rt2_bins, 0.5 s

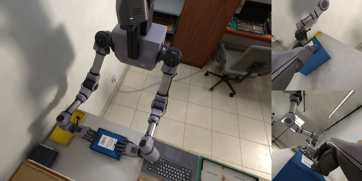R 544 -102 924, 3 77 -64, -2 64 77, 16, tips 15 31 124, 22 62 125, 5 62 125, -12 62 122, -32 64 109. L 530 141 859, 1 -16 -99, -5 99 -16, 30, tips 55 -104 74, 30 -143 97, 5 -154 101, -20 -144 98, -44 -122 85. Base. Camera 713 234 1921, -51 -18 -84, -35 94 1

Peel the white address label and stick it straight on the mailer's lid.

0 129 114 128 121 133 128 212 128 128 128 128 128 128 128 128 128 128 128 128 128 128 128 128 128 128 128 128 128 216 128 128 128 128 128 128 128 129 129 128 130 130 128 128 128 128 128 128
